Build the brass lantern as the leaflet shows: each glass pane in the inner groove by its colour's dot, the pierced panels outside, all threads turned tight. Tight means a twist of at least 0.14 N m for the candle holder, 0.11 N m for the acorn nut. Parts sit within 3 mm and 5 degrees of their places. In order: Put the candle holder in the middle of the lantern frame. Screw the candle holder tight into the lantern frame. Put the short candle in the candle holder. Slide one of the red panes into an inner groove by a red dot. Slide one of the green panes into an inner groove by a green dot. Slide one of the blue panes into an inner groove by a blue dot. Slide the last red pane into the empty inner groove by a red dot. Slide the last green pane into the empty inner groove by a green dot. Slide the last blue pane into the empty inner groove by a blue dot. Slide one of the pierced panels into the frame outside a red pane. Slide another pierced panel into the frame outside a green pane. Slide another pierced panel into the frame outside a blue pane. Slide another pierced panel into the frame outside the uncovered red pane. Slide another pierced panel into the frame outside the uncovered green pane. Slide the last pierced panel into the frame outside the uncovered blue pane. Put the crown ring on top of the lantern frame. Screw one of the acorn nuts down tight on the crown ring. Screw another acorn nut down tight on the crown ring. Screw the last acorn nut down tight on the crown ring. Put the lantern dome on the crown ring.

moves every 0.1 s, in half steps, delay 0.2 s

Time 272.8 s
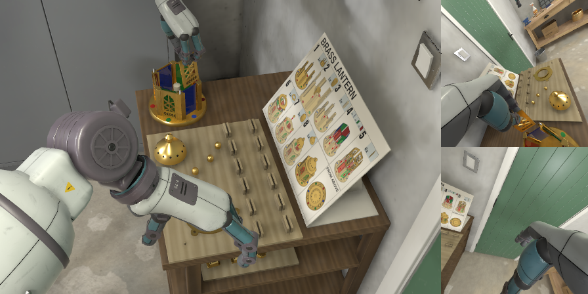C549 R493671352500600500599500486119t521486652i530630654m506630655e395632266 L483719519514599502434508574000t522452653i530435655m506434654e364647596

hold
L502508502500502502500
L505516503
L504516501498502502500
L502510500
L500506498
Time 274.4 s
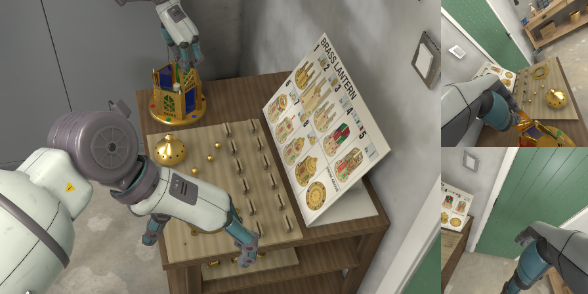C549 R493671352500600500599500486119t521486652i530630654m506630655e395632266 L482725519512599501434507575000t522452653i530435655m506434654e365650595

L500502500
hold
hold
L500500502498500500500
L503502504496500503500
L505504505495500505500t502478491m501507497
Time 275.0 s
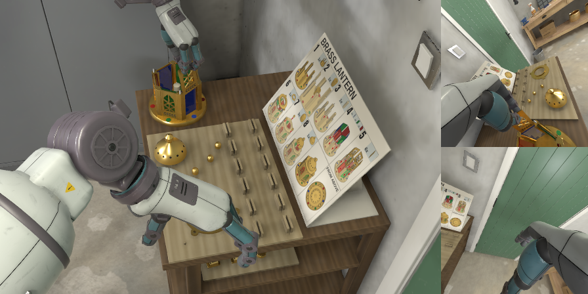C549 R493671352500600500599500486119t521486652i530630654m506630655e395632266 L482725519512599501435508575000t522452653i530435655m506434654e365650595

L507504505495500505500
L505506503495500507500
L505508503495500507500
L505516507493500505500
L505526507493500505500
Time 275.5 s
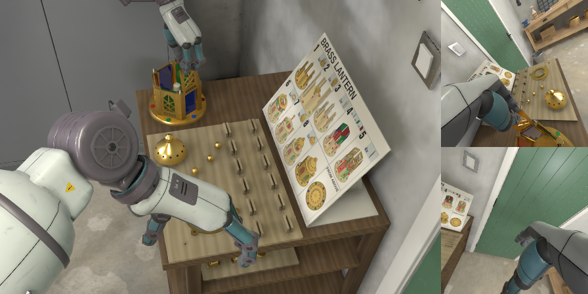C549 R493671352500600500599500486119t521486652i530630654m506630655e395632266 L483727520508600496434508575000t522452653i530435655m506434654e367652594

L505538505497500505500e513512494
L505546503499500504500
L504552501498500502500
L500554500
L498542500
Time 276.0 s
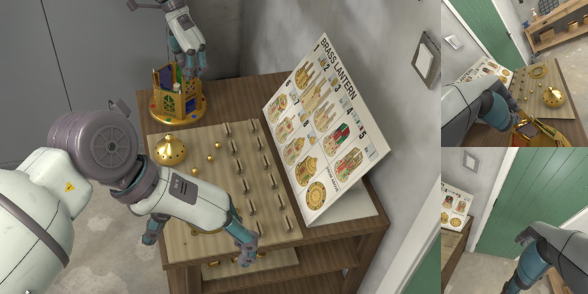C549 R493671352500600500599500486119t521486652i530630654m506630655e395632266 L485736521503600492434508575000t522452653i530435655m506434654e370657592

L498526500
L500512500
hold
hold
hold
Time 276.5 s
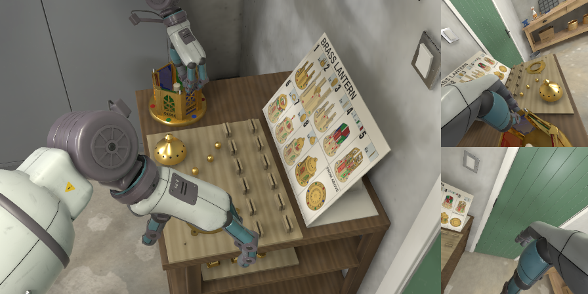C549 R493671352500600500599500486119t521486652i530630654m506630655e395632266 L485745521503600492434508575000t522452653i530435655m506434654e370660592

L500500500t501489496i500508497m500504498
Lt501500500i500501500m500501500
Lt500501500i500499500m500499500
hold
Li500499500m500499500
Lt500501500i500499500m500498500
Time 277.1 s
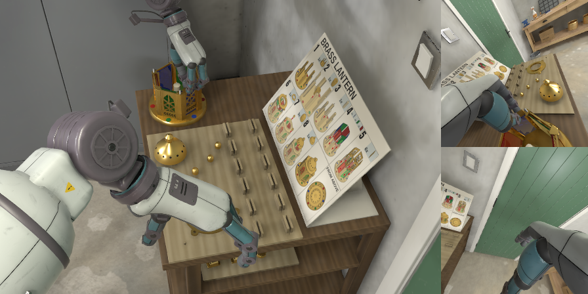C549 R493671352500600500599500486119t521486652i530630654m506630655e395632266 L485745521503600492434508575001t522454653i530433655m506433655e370660592

Lt500505500i500494500m500494500
Lt500510500i500488500m500490500
Lt500512500i500489500m500490500
Lt500506500
Lt500501500i500499499
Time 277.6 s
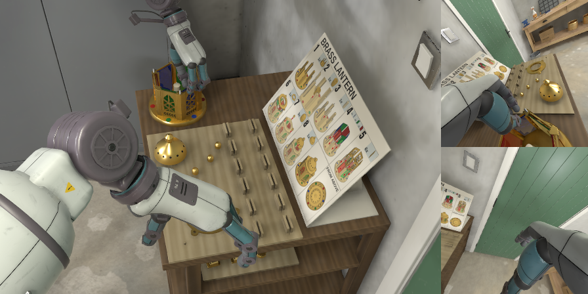C549 R493671352500600500599500486119t521486652i530630654m506630655e395632266 L485745521503600492434508575016t522461653i530424655m506425655e370660592

hold
Lt500498500
hold
L500494500
L500484500e500486502
L500474500
L500468500
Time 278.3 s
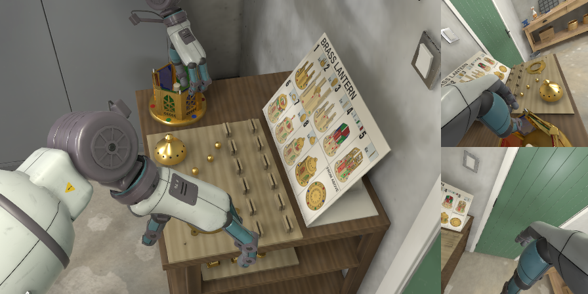C549 R493671352500600500599500486119t521486652i530630654m506630655e395632266 L485744521503600492434508575022t522463653i530421654m506420655e370659592

L500472500
L500478500
L500488500
hold
hold
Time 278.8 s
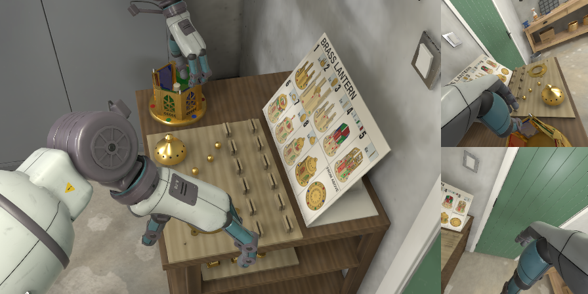C549 R493671352500600500599500486119t521486652i530630654m506630655e395632266 L485737521503600492434508575022t522463653i530421654m506420655e369656593

hold
Lt500502500i500497501m500501499
Lt499512503i498485504m500510493
Lt499529503i495467503m501522472
Lt500537500i494463499m502523454
Lt501536496i494468494m502512452
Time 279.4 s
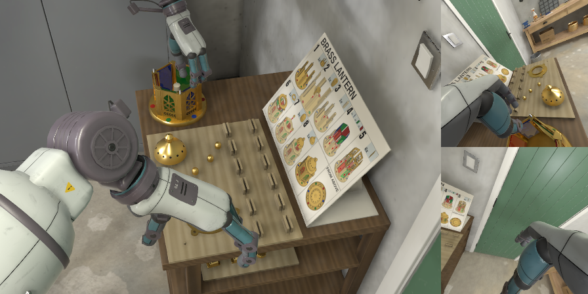C549 R493671352500600500599500486119t521486652i530630654m506630655e395632266 L485737521503600492434508575046t521484656i526395658m507439633e369656593

Lt500524496i496482495m501503473
Lm501501490
Lm500499496
hold
Lm500499498
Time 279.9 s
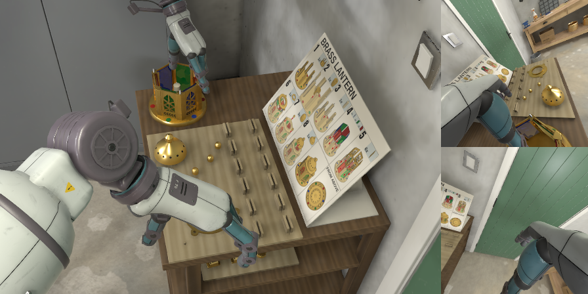C549 R493671352500600500599500486119t521486652i530630654m506630655e395632266 L485737521503600492434508575085t521514652i521371653m509447595e369656593

hold
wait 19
L498496490500498500500t500493502i500509502
L500492478500494500500t500490502i500512502
L501494457502488502500t500487501i500513501
L499500437502482502500t500488500i500511500e527478493
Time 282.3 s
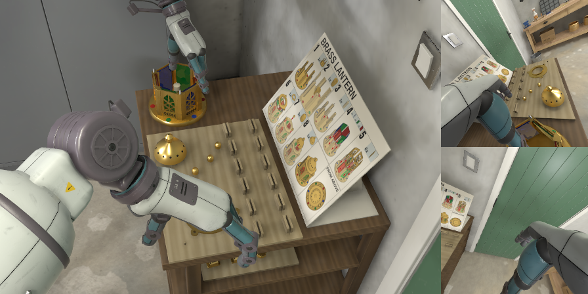C549 R493671352500600500599500486119t521486652i530630654m506630655e395632266 L485736519504600492432508573075t521508653i521379654m509446593e370656593

L502504416502476502500t500491499i500510500e534494488
L501512404504472501500t500491500i500510498e539526479
L501520400504470501500t500491499i500510492
L501528400504470501500t501491495i502510487
L500532398502470502500t502490488i503509484
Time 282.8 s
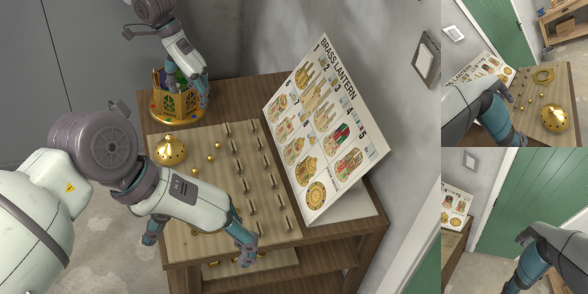C549 R493671352500600500599500486119t521486652i530630654m506630655e395632266 L485739494502600496416504554046t521489653i522400649m509446593e380658588

L500534398503468504500t502489483i502509489
L500532398505468503500t501493486i501504495e565560442
L500534398504470501500t501495492i501503499e568558433
L501534400504470501500t500496497e566560427
L501534400503470504500e565562420
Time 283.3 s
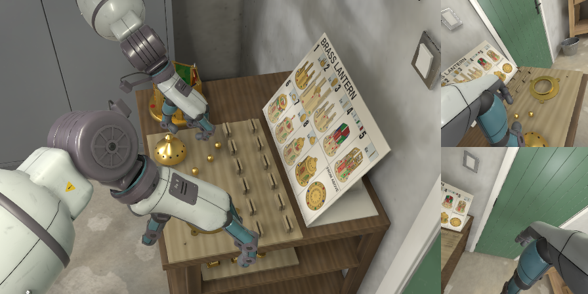C549 R493671352500600500599500486119t521486652i530630654m506630655e395632266 L485748466499600498404499527027t524476634i525411635m509446593e397674573

L501532402503472504500t500498500e564558412
L500532407505472503500t500501500i500501499e559552408
L500528417504476501500t500499500i499500500e548546416
L500522433502480502500e536536429
L498516454502486502500e524526449
